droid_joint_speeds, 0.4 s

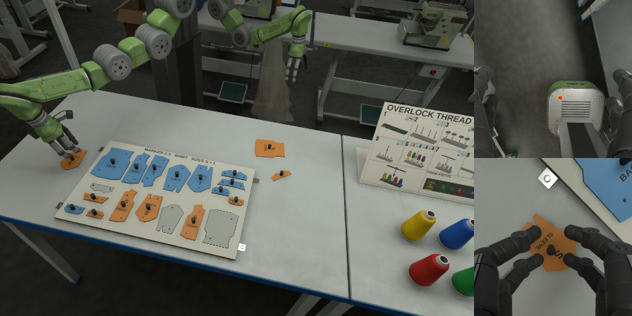R joints 100 43 29 27 124 149 46, 3 -723 61, 12 23 -97, 90 -43 1, 24, tips 18 -20 146, 18 20 146, -18 20 147, -18 -20 147. L joints 0 -22 64 85 110 159 -160, 466 195 86, 18 0 -98, 0 -100 0, 126, tips 18 74 147, 18 -74 147, -18 -74 147, -18 74 147. Torso joints 699. Base. Camera 833 -1021 826, -31 58 -75, 85 53 6

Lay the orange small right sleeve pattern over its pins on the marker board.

[0.02, 0.01, -0.06, 0.02, 0.04, -0.04, 0.01, 0.81, 0.000, 0.000, 0.000, 0.000, 0.000, 0.000, 0.000, 0.000, 0.000, 0.000, 0.000, 0.000, 0.00, 0.00, 0.00, 0.00, 0.00, 0.00, 0.00, 0.00, 0.000, 0.000, 0.000, 0.000, 0.000, 0.000, 0.000, 0.000, 0.000, 0.000, 0.000, 0.000, 0.000, 0.000, 0.000, 0.000]
